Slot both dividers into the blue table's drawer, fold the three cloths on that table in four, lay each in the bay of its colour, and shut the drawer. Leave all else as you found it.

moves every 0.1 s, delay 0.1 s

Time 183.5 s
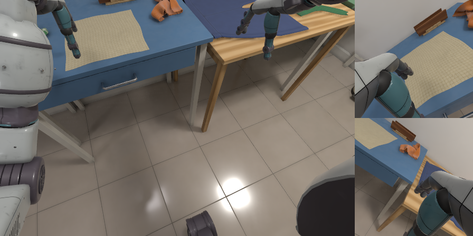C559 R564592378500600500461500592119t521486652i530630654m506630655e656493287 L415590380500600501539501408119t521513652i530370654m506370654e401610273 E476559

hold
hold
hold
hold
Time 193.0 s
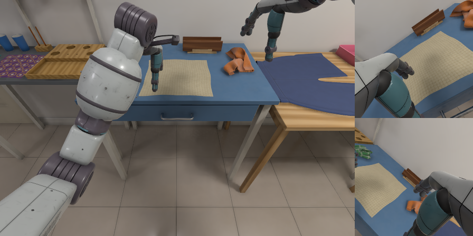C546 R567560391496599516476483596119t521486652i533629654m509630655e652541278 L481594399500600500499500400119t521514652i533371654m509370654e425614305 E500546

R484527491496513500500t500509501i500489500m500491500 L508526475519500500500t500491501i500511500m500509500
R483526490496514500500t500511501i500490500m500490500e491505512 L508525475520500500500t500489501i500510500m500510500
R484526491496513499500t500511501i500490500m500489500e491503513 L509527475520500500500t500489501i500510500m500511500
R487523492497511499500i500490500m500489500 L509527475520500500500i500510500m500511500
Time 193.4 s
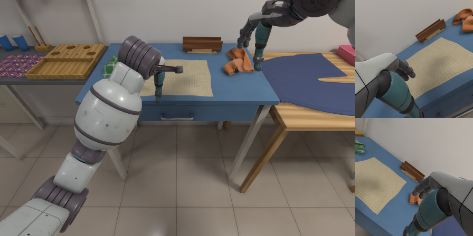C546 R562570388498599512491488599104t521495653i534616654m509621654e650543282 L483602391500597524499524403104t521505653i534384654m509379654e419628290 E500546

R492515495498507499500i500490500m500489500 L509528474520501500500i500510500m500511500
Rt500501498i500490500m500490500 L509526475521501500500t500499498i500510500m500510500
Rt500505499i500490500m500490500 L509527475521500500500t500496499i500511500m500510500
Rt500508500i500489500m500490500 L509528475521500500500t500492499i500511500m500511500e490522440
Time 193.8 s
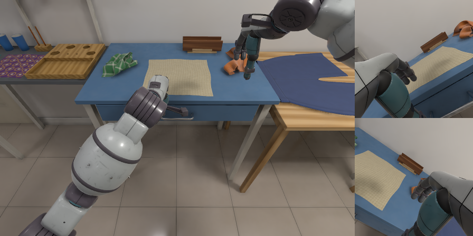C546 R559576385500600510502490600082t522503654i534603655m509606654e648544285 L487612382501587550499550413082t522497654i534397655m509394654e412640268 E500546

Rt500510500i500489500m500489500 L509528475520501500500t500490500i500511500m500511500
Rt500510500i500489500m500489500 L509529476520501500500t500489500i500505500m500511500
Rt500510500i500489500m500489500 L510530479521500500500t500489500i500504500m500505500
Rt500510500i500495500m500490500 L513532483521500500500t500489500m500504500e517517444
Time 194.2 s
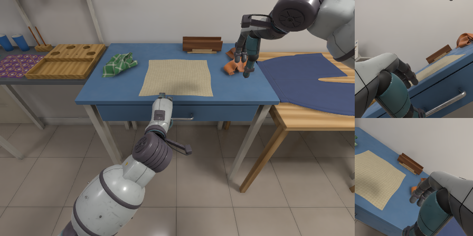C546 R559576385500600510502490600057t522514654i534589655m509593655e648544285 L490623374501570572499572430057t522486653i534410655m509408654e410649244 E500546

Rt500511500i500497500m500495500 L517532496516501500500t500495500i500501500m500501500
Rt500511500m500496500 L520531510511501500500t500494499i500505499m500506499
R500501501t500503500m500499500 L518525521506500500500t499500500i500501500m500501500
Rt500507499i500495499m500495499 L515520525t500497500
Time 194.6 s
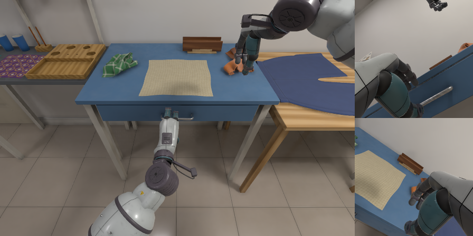C546 R559575385500600510502490600036t522527654i534583655m509584655e648544285 L496634372502552585499585448044t522476653i534412654m509412654e418654229 E500546

Rt500502500i500499500m500499500 L509515526t500494500i500502500m500501500e512499519
Rt500505500 L505514525t501482497i499508499m500507498e507498519
Rt500509498i499497499m500497499 L502514523t500499500i500499500m500499500
Rt500502500i500501500m500501500 L501513521
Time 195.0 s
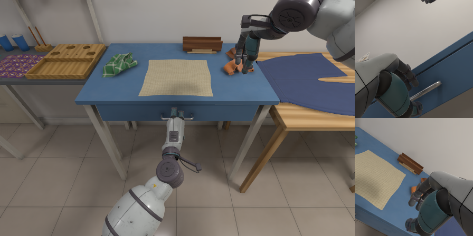C546 R559576385500600510502490600029t522531653i534581655m509581654e647544285 L501641382501550587499587450032t522468652i533416654m509415654e425655235 E500546

L500508514
hold
Li500499500
hold
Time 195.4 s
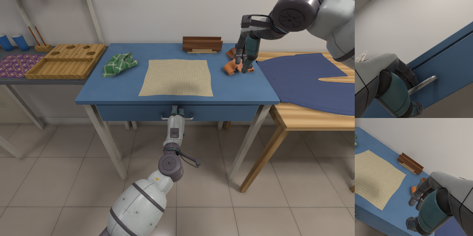C546 R559576385500600510502490600027t522534653i534582654m509582654e647544285 L501645388501550586499587450039t521472653i533413654m509412654e427654239 E500546

Lt500499500i500501500m500501500
Lt500496500i500504500m500504500
hold
Lt500496500i500504500m500504500
Lt500497500i500504500m500504500
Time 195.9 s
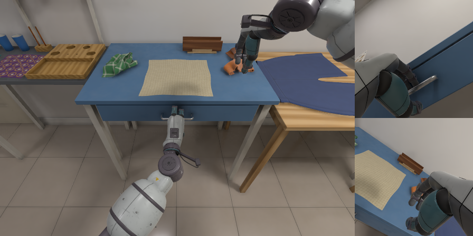C546 R559576385500600510502490600028t522534653i534582654m509582654e648544285 L501645388501550586499586450033t522469653i534416654m509415654e427654239 E500546

Lt500497500i500504500m500504500
Lt500497500i500504500m500504500
Lt500497500i500504500m500504500
Lt500496500i500504500m500504500
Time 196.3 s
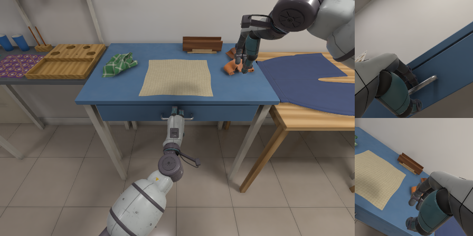C546 R559576385500600510502490600028t522534653i534582654m509582654e648544285 L501645388501550586499586450025t522466653i534421654m509420654e427654239 E500546

Li500504500m500504500
Lt499496500i500504500m500504500
Lt499496500i500505500m500505500
Lt500496500i500505500m500505500
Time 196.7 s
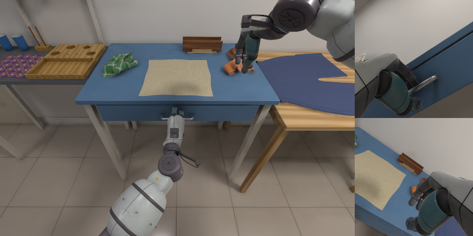C546 R559576385500600510502490600028t522534653i534582654m509582654e648544285 L501645388501550586499586450016t522461653i534426654m509425654e427654239 E500546

Lt500496500i500505500m500505500
Lt500496500i500505500m500505500
Lt500496500i500500499m500505500
Lt500496500i500499499m500504500
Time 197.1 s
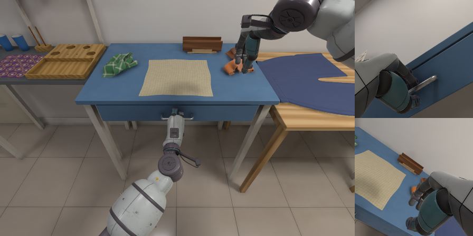C546 R559576385500600510502490600028t522534653i534582654m509582654e648544285 L501645388501550586499586450005t521456653i534430655m509431654e427654239 E500546

Lt500496500m500501500
Lt500496500
Lt500496500i500499500
Lt500494498i499503499m500505498
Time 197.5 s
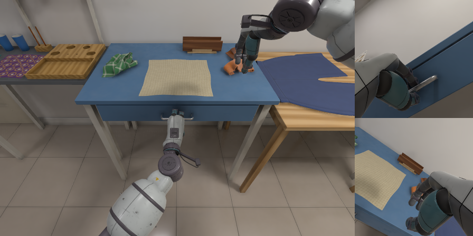C546 R559576385500600510502490600028t522534653i534582654m509582654e648544285 L501645388501550586499586450000t522451653i534429654m509433655e427654239 E500546

Lt502484493i498509497m499510495
Lt503473487i497514495m498515492
Lt504472486i497514494m498515491
Lt503474487
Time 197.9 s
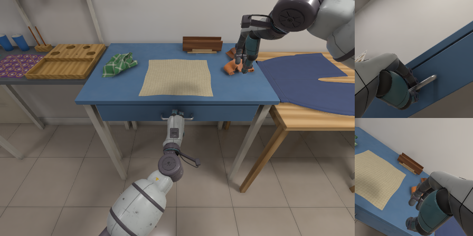C546 R559576385500600510502490600028t522534653i534582654m509582654e648544285 L501645388501551586499586449000t522446651i533432653m508437653e427654239 E500546

Lm501511494
L500496498501500500500m503509495
hold
hold
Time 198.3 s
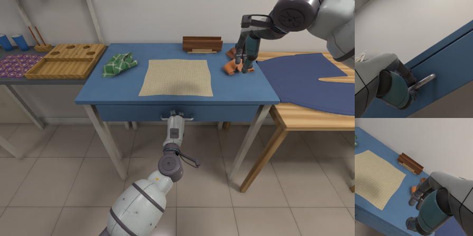C546 R559576385500600509502491600028t522534653i534582654m509582654e648544284 L501646388502550586499586450000t522444650i532433653m506440652e427654239 E500546

Li498512495m499510494
L501496496t502475488
L501496484
L501496468
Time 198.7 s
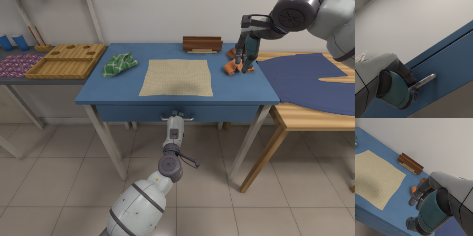C546 R559576385500600509502491600028t522534653i534582654m509582654e648544284 L501646388502550586499586450000t523444650i533433653m509440652e426654239 E500546

L501495454i498513495e488503466
L501495448e486502462
L501496446e487502459
L501496446m499511494e489501457
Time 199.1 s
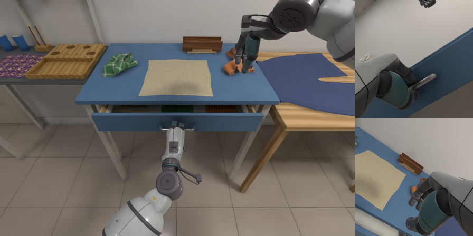C546 R559576385500600509502491600028t522534653i534582654m509582654e648544284 L501646370502550586499586450000t523444650i534433653m509440652e422655227 E500546

L501496446e489499457
L501496446e489497458
L501496446t501474487i496514494e489496458
L501496446e489494458
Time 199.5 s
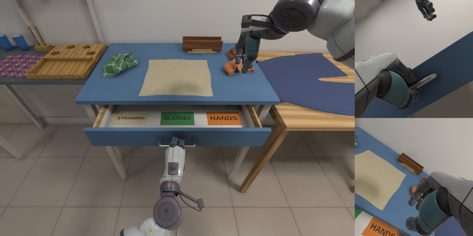C546 R559576385500600509502491600028t522534653i534582654m509582654e648544284 L500646347502550586499586450000t524444651i534433653m510440652e416655206 E500546

L501496446e488492459
L501496447
L500496451
L500496458
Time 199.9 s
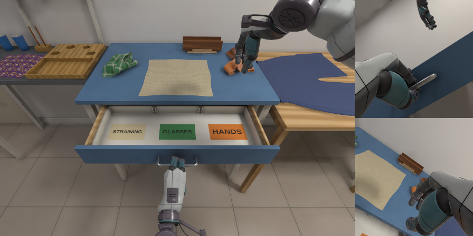C546 R559576385500600509502491600028t522534653i534582654m509582654e648544284 L500646329502550586499586450000t524444651i532433653m510440652e412652194 E500546

L501496474
hold
hold
hold
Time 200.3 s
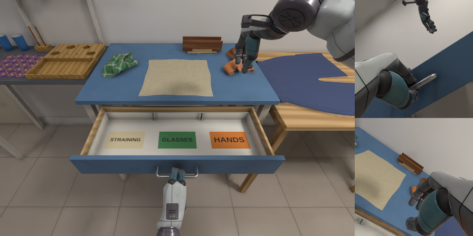C546 R559576385500600509502491600028t522534653i534582654m509582654e648544284 L500646320502550587499587450000t524444651i532433653m510441652e409649186 E500546

Lt501480491i499510496m498508495
Lt500493498i500504499m499503499
Lt499500500i499500500m499500500
Lt499500500i499499500m500499500
Lt499504500i500496500m500495500
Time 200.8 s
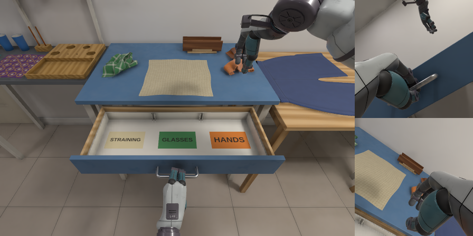C546 R559576385500600510502490600028t522534653i534582654m509582654e648544285 L500645320502550587499587450000t524447652i533431654m510440653e410650186 E500546

Lt498509501i501492500m501487501
L500498498t497515501i501489500m501486501
Lt497518501i500488501m499484501
Li500489501m499488501
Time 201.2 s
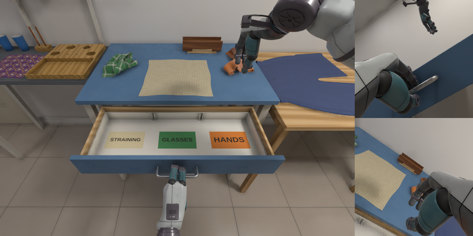C546 R559576385500600510502490600028t522534653i534582654m509582654e648544285 L500644320502550587499587450014t522459653i534422654m511427654e410649186 E500546

Lt500505500i500494500
Li500499500m499497500
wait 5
Li501499500
hold
hold
Li500499501
L500499498
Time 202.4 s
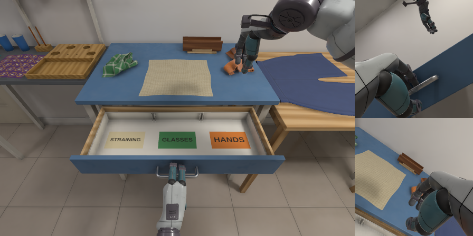C546 R559576385500600510502490600028t522534653i534582654m509582654e648544285 L500645320501550587499587450031t522467653i534416654m509417654e409649186 E500546

L500493488
L502485479499500500500
L509473477497500500500i500501499e508498483
L517462483494500500500i500502499e524504488
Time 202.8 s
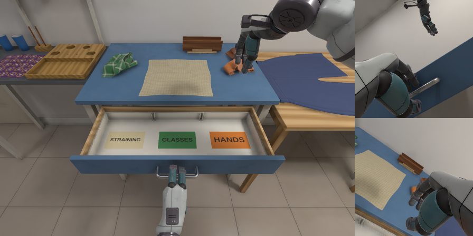C546 R559576385500600510502490600028t522534653i534582654m509582654e648544285 L500641314502551586499586449031t522467653i534415655m509417654e410648180 E500546

L525455494491500500500e543511497
L528451506489500500500e559516512
L523449521486500500500e567520534
L514450532483500500500e569520555
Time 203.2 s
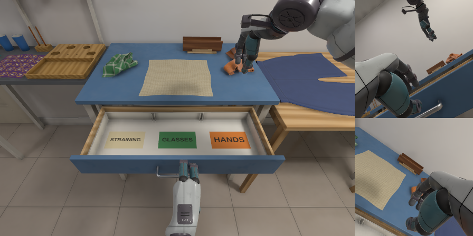C546 R559576385500600510502490600028t522534653i534582654m509582654e648544285 L509625312501560580499580440030t522467653i534416654m509417654e425652181 E500546

L504455541482500500500e567515574
L496460545482501500500e559508585
L491467543484501500500e537502593
L489472539487501500500e514495596
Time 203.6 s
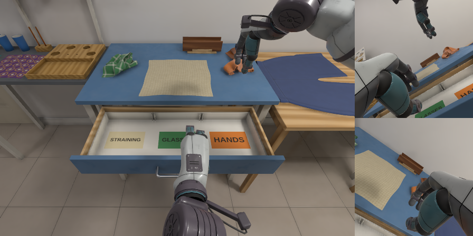C546 R559576385500600510502490600028t522534653i534582654m509582654e647544285 L511608327501577563499563423030t522467653i534416654m509417654e452658208 E500546

L487475537488500500500e497488597
L483475538488500500500e490480594
L479475539487500500500e495475583
L473476541487500500500e487470577
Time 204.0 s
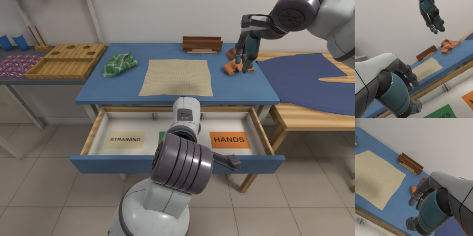C546 R559576385500600510502490600028t522534653i534582654m509582654e648544285 L507597342501587548498548413030t522467653i534416654m509417654e454654247 E500546

L468476543488500500500e467464577
L461478543489500500500e447459573
L458480542490499500500e438456563
L456481541490499499500e436454551
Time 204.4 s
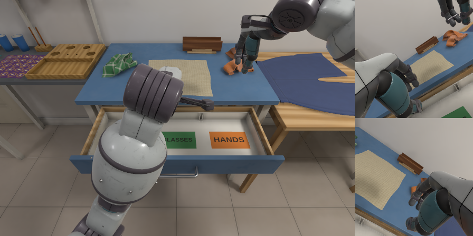C546 R559576385500600510502490600028t522534653i534582654m509582654e647544285 L494589359500595533498533405030t522467653i534416654m509417654e442640278 E500546

L457482540490500499500e451459539
L456482540490500499500e471467529
L458483540491500500500
L462485537492500500500
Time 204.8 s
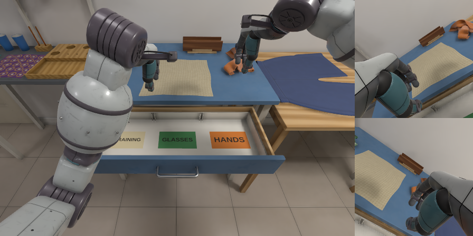C546 R559576385500600510502490600028t522534653i534582654m509582654e648544285 L475580377500599516498516401030t522467653i534416654m509417654e421620298 E500546

L468488531494500500500
L479492519497500500500
L491496507499500500500
hold
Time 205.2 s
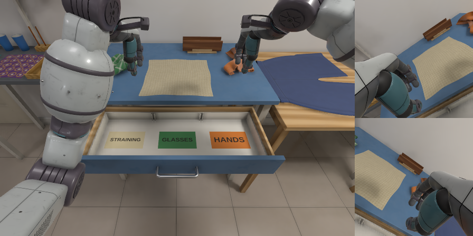C546 R559576385500600510502490600028t522534653i534582654m509582654e648544285 L464576387500600508498508400030t522467653i534416654m509417654e419614303 E500546

hold
hold
hold
Le494497500
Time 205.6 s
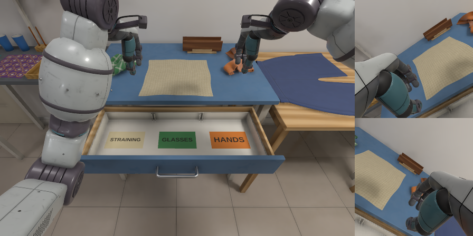C546 R559576385500600510502490600028t522534653i534582654m509582654e647544285 L463576387500600508498508400030t522467653i534416654m509417654e419614303 E500546

Le479490500
Le465483501
Le460479501
L500500500e461477500
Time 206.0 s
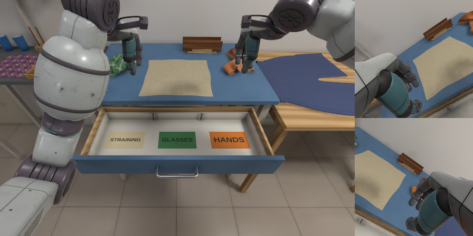C546 R559576385500600510502490600028t522534653i534582654m509582654e648544285 L464576387500600509498509400030t522467653i534416654m509417654e407608303 E500546

Le462475500
L500500500e463473499
L500500500500500499500e464472498
Le466470498
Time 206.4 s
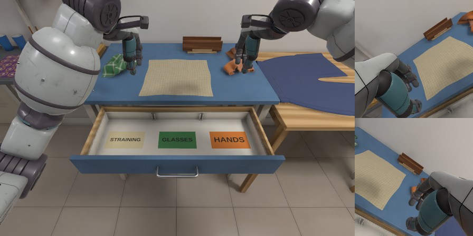C546 R559576385500600510502490600028t522534653i534582654m509582654e648544285 L464576387499600509498509400030t522467653i534416654m509417654e396600304 E500546

Le468469498
Le470468498
Le471467497
Le473466497
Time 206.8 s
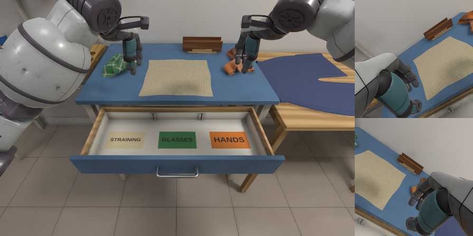C546 R559576385500600510502490600028t522534653i534582654m509582654e648544285 L464576387499600509498509400030t522467653i534416654m509417654e383588303 E500546

Le475465497
Le478465497
Le479465496
Le483465497
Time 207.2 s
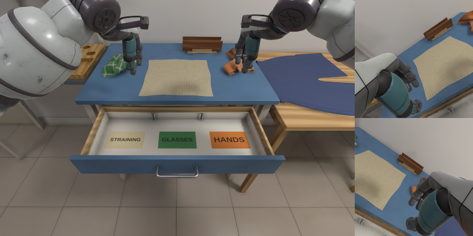C546 R559576385500600510502490600028t522534653i534582654m509582654e648544285 L464576387499600509498509400030t522467653i534416654m509417654e373573303 E500546

Le483464496
Le485465496
Le487466496
Le489466496
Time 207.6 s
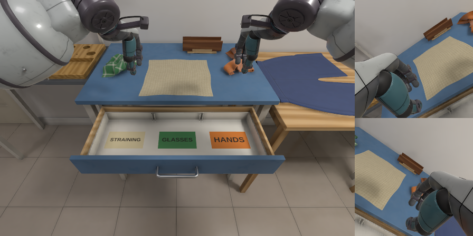C546 R559576385500600510502490600028t522534653i534582654m509582654e648544285 L464576387500600509498509400030t522467653i534416654m509417654e367559302 E500546

Le491466496
Le492466496
L499500500e494466496
Le495468496
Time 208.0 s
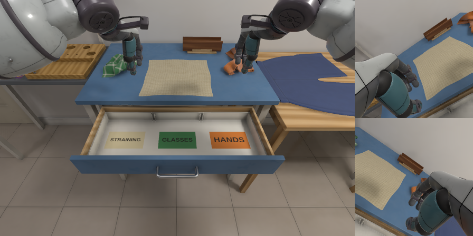C546 R559576385500600510502490600028t522534653i534582654m509582654e648544285 L464576387500600509498509400030t522467653i534416654m509417654e363545300 E500546

Le496471496
hold
hold
hold
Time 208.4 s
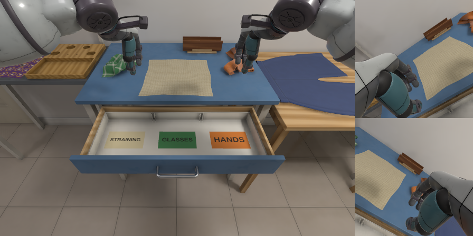C546 R559576385500600510502490600028t522534653i534582654m509582654e647544285 L464576387500600509498509400030t522467653i534416654m509417654e362534299 E500546

hold
B504499500
B512497500
B525493500
B538490499
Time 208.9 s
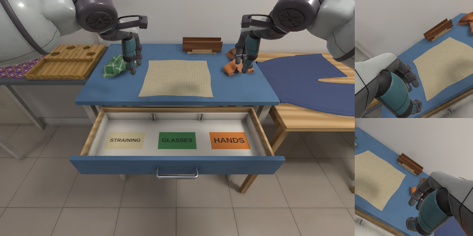C546 R559575385500599510502490599028t522534653i534582654m509582654e648544286 L464575387500600509498509400030t522467653i534416654m509417654e362534300 E500546

B549487499
B557485499
B563483499
B565483499
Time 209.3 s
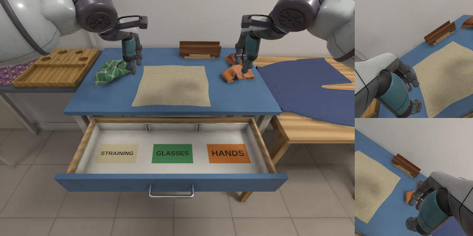C546 R559576385500600510502490600028t522534653i534582654m509582654e648544285 L464576387500600509498509400030t522467653i534416654m509417654e362534299 E500546

R500500500 B565483499
B562483499
B556485499
B548487499
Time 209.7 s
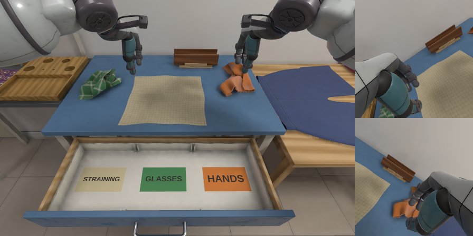C546 R559576385500600509502491600028t522534653i534582654m509582654e648544284 L464576387500600508498509400030t522467653i534416654m509417654e362534299 E500546

B538490500
B526493500
B513497500
hold
